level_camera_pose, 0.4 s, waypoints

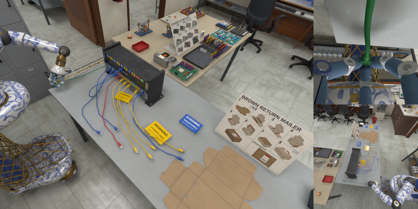R -661 884 868, -35 77 -53, 51 -32 -80, 7, tips 0 -14 144, 12 8 145, -5 2 145. Base. Camera 944, 6 77 64, 100 -8 0
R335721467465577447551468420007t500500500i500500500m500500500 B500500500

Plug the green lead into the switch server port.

R340711449477577440566467432000t500509496i489491493m509494493
